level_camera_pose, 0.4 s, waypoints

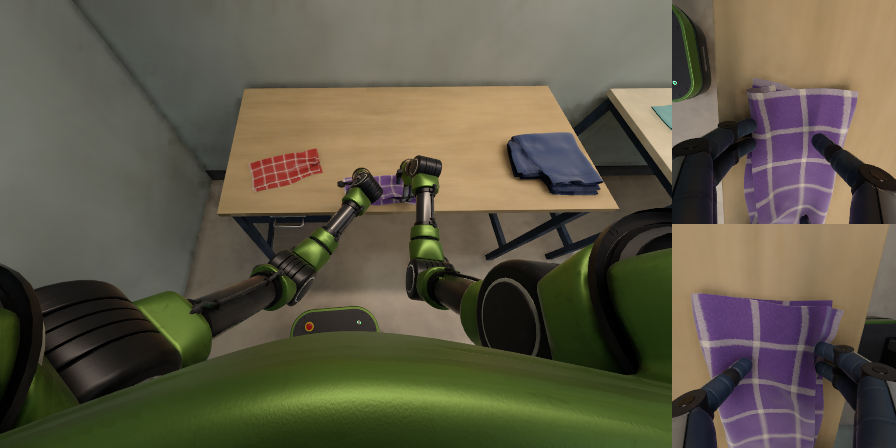R 264 823 534, 0 100 -1, 14 -1 -99, 68, tips 0 -44 146, 12 41 146, -12 41 146. L 88 814 515, -1 98 20, -4 -20 98, 60, tips 0 39 145, 12 -38 146, -12 -38 147. Base. Camera 1661, 0 91 42, 100 0 0
R566706384500600499514499401068t500500500i500500500m500500500 L522703379499598520496480598060t500500500i500500500m500500500 B500500500

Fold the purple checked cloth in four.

R566707386500600499514499401102t500484499i500517500m500516500 L522704379499598520496480598060
